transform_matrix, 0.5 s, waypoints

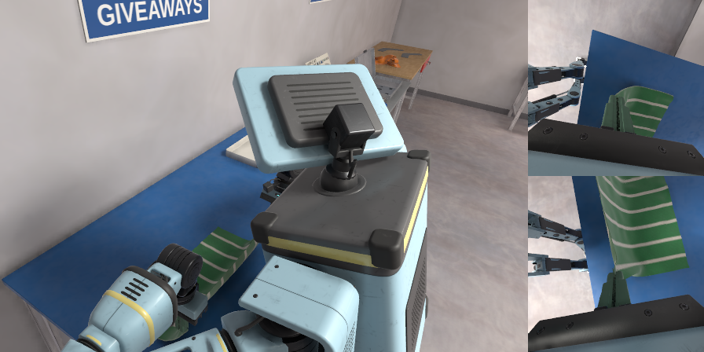R 301 -213 950, 4 42 -91, 100 0 5, 2. L 298 216 955, 4 0 -100, 100 4 4, 2. Base. Camera -49 547 1694, 38 -74 -56, -86 -50 8
right matrix: -0.023 0.999 0.042 0.301 0.907 0.003 0.421 -0.213 0.421 0.048 -0.906 0.950; gripper: 0.002
left matrix: -0.044 0.998 0.042 0.298 0.999 0.044 0.003 0.216 0.001 0.042 -0.999 0.955; gripper: 0.002
base: 0.000 0.000 0.000

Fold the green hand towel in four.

right matrix: -0.022 0.999 0.039 0.301 0.906 0.004 0.423 -0.213 0.423 0.044 -0.905 0.950; gripper: 0.000
left matrix: -0.044 0.998 0.034 0.298 0.999 0.044 0.006 0.216 0.004 0.034 -0.999 0.954; gripper: 0.000
